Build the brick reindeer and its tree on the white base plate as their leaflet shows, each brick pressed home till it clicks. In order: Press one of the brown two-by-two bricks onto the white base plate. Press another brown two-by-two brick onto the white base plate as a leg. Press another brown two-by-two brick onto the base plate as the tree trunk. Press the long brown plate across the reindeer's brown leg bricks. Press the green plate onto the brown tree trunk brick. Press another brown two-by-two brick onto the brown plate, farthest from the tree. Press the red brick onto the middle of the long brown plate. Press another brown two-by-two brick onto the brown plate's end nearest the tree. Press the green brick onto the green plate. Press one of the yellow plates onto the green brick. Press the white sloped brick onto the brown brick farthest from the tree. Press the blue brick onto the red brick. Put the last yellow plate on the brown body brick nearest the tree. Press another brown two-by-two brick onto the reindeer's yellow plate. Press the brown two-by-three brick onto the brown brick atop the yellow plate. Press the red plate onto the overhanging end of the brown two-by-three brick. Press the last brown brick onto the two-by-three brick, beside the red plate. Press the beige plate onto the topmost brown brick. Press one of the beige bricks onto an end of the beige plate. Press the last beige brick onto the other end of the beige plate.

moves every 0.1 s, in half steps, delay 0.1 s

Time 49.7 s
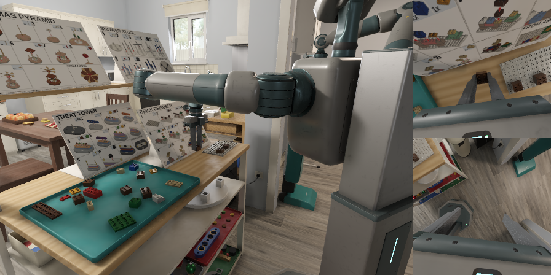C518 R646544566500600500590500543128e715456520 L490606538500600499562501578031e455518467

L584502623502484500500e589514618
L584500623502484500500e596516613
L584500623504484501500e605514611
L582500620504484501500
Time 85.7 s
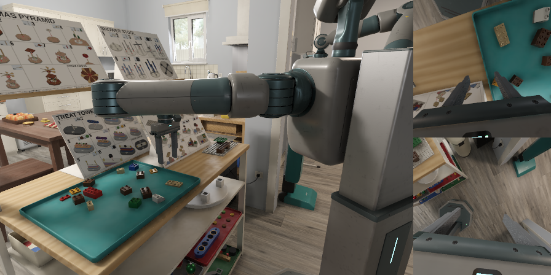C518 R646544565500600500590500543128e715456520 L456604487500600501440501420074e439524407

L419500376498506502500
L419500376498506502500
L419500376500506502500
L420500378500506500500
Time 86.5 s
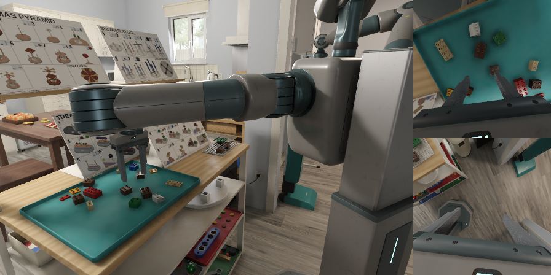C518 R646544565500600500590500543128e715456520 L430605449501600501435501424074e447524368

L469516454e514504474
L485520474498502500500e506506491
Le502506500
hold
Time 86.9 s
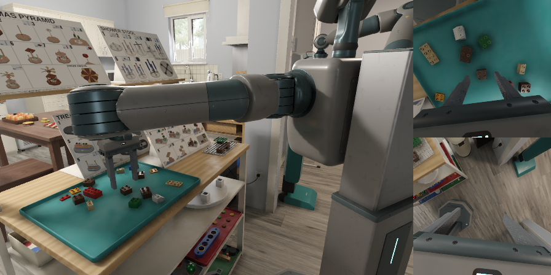C518 R646544565500600500590500543128e715457520 L425607442500600500434500425074e450524362

L502500498
hold
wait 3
L503500503
hold
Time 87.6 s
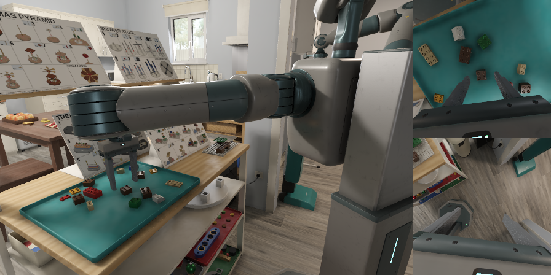C518 R646544565500600500590500543128e715457520 L425608442500600500434500425074e450524362

hold
L504498501
hold
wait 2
L502508498500500500470
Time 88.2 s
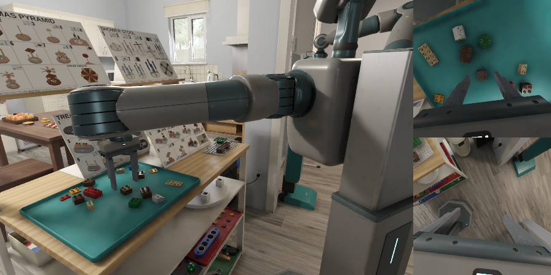C518 R646544565500600500590500543128e715457520 L425608442500600500434500425074e450524363

L502518498
L502526498500502502500
L502530498
L502526498
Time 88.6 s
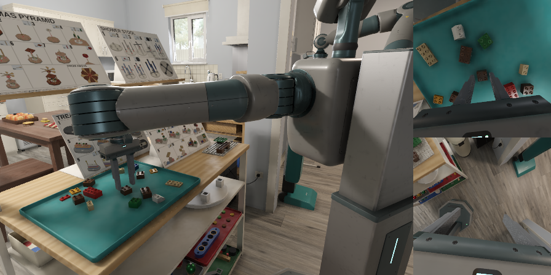C518 R646544565500600500590500543128e715457520 L425610442500600500433500425044e450525363

L502520498502500500500
L500510498
hold
hold
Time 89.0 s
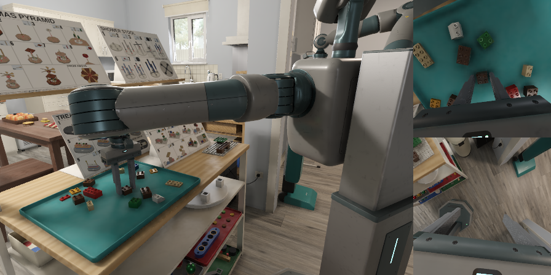C518 R646544565500600500590500543128e715457520 L425614442500600500433500426044e449525364

hold
L502498498500500500460
L502498498500500500460
L502498498500500500460
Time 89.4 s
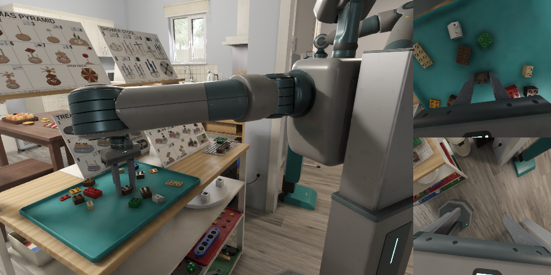C518 R646544565500600500590500543128e715457520 L425615442500600500433500426040e449525363

hold
L502494500
L502474500
L509454506
L532448532500498500500
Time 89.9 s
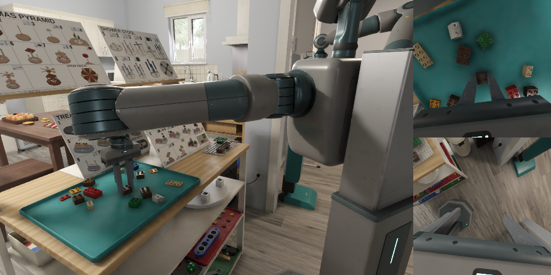C518 R646544565500600500590500543128e715457520 L425614442500600500433500426031e449525363

L558456560500496500500
L583472588500494500500
L596484603498492500500
Re497500503 L603490609500492500500e464496601
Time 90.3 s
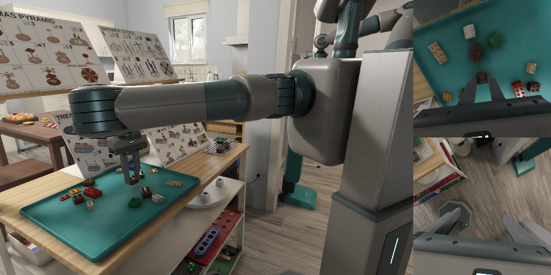C518 R646544565500600500590500543128e715457520 L432607450500600500434500425031e448524367

L605490609500492500500e467492612
L605488609502492500500e470490618
L607488612500492498500
L605492609500492498500
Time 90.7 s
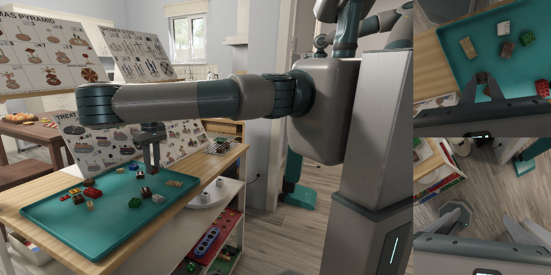C518 R646544565500600500590500543128e715457520 L448606467499600500438500422031e442524384

L605492611500492498500
L605492609500492500500
L605490609502492500500
L605490609502492500500
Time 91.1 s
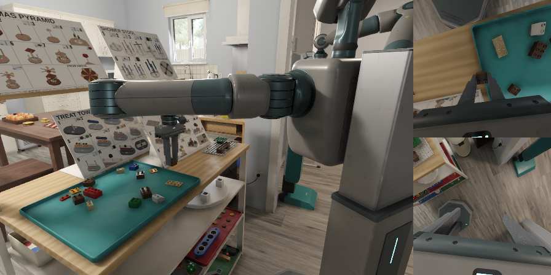C518 R646544565500600500590500543128e715457520 L465605485500600499442499419031e439523406

L605492609502492498500
L605492609500492498500e525498655
L605492611500492498500e534494653
L605490609502492500500e543494651
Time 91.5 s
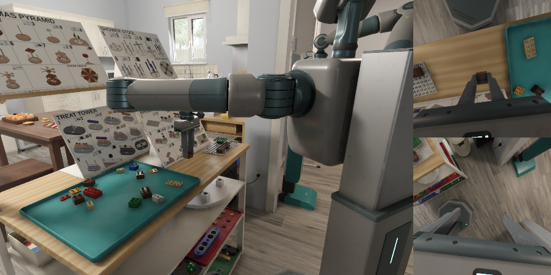C518 R646544565500600500590500543128e715456520 L483603505500600499446499416031e442523436

L605492609502492500500e550496644
L605492609502492500500e559502642
L603492609502492500500e564502635
L600492606502492500500e570502628
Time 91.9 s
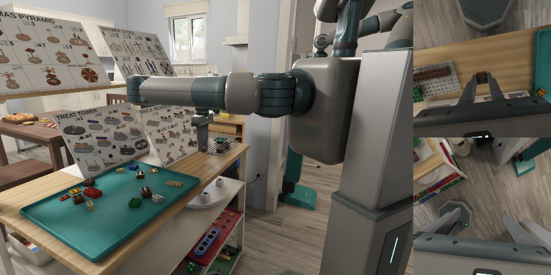C518 R646544566500600500590500543128e715456520 L498602521500600499449499414031e448522454

L595492599502492498500e571502616
L583496586502494498500e568502599
L568502570502494498500
L545516547
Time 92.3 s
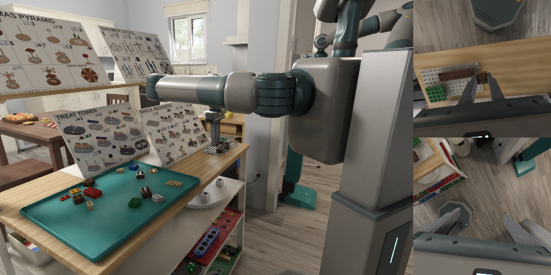C518 R646545566500600500590500543128e715456520 L513602538500600499453499412031e459522473

L523526524
L508524508
hold
hold
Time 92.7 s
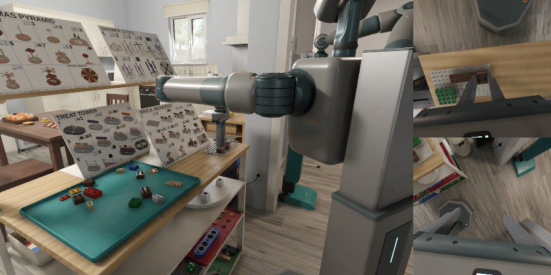C518 R646545566500600500590500543128e715456520 L519605544500600500455500411031e464525480

hold
hold
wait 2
L497498495
L495498495
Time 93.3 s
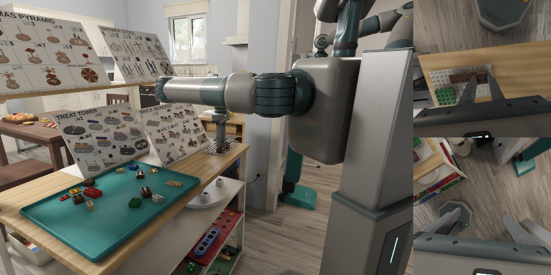C518 R646544566500600500590500543128e716456520 L519605544500600500455500411031e464525480

hold
hold
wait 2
L498502498
L498504498500502500500
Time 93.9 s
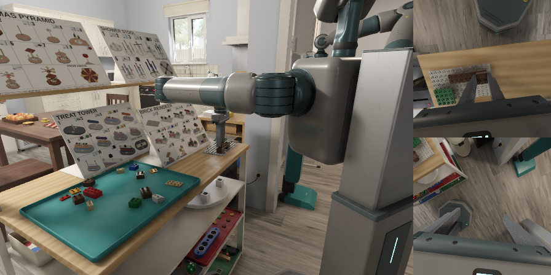C518 R646544566500600500590500543128e716456520 L518605544500600500455500411031e464525479

L498506498
L498506498
L498508498
L498508498
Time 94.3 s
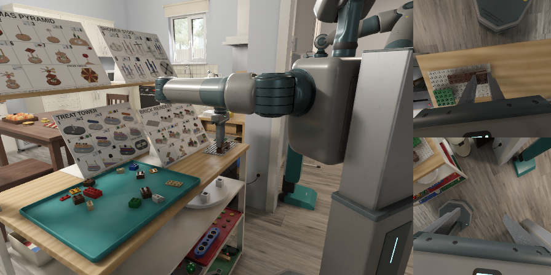C518 R646544566500600500590500543128e716456520 L518606544500600500454500411031e464526479

L498512498
L501516496
L501522496
L501524496
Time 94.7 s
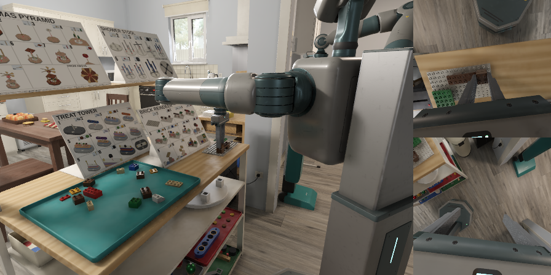C518 R646544565500600500590500543128e716456520 L518608544500600500454500411031e464526479

L501520496
hold
L499510496
L499502496
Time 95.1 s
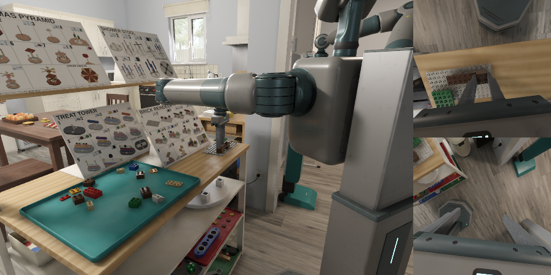C518 R647544565500600500590500543128e715456520 L518608544500600501454500411031e464527479

L499498496
L501496496
hold
hold
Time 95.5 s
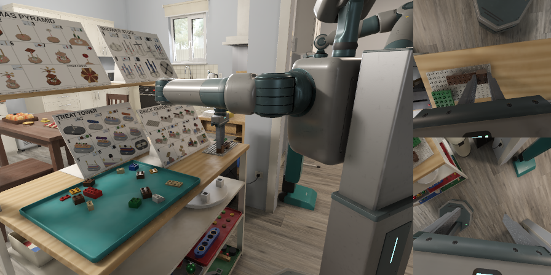C518 R646545566500600500590500543128e715456520 L518608544500600500454500411031e464527479

hold
L498496498
hold
L498496498500500500511
hold
L500498498
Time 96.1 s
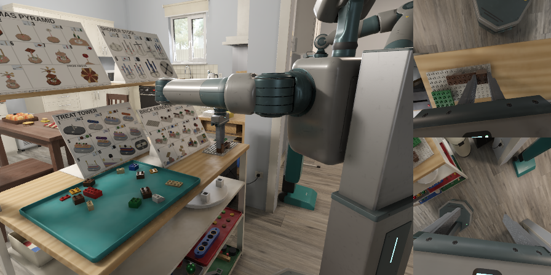C518 R646544566500600500590500543128e716456520 L518608544500600500454500411031e464527479

hold
L500486498
L498464498
L487442487
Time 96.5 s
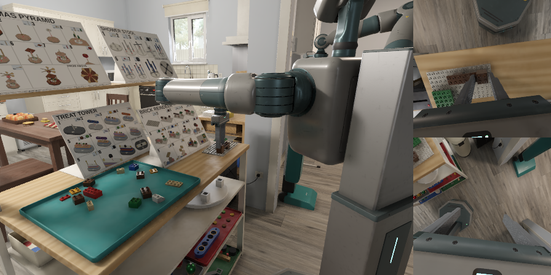C518 R646544566500600500590500543128e716456520 L518607544500600500454500411042e464527479

Re493500505 L465436466e471460465
L435448443
L409470421
L392490407
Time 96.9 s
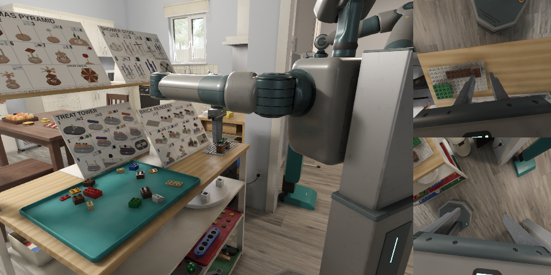C518 R647545566500600499590500543128e715456520 L512598539500600500454500411042e460521474

L385502399
L385506397e436500371
Re495500505 L385506397
L385506399
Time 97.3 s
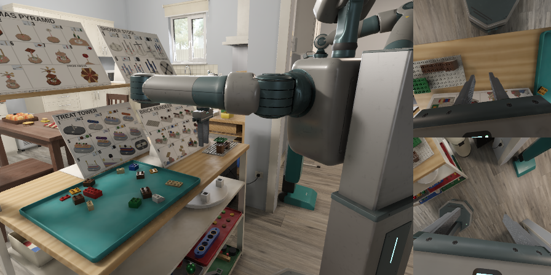C518 R646545565500600500590500543128e715457519 L494598523500600501454501411042e449521455

L385504399500498500500
L385508399
L385508397
L385506399
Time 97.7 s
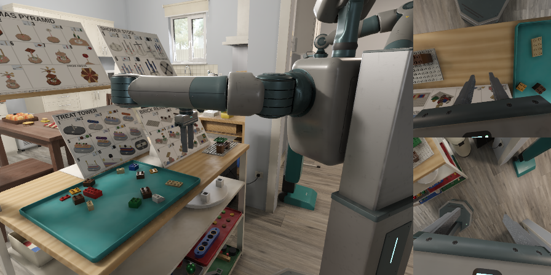C518 R646544565500600500590500543128e715457520 L476599507500600501454501411042e441521433

L385506397
L385506399
L387508399
L387506399
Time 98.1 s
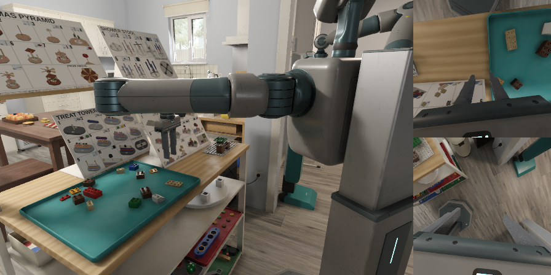C518 R646544565500600500590500543128e715457520 L457601491501600501455501411042e439523411

L387506399500498502500
L385506399
L385506399
L385506399
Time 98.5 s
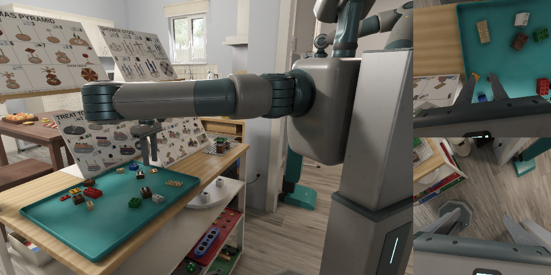C518 R646544565500600500590500543128e715457520 L439602475500600501455501411042e440524392

L385506399
L387506399
L387506397
L389506400
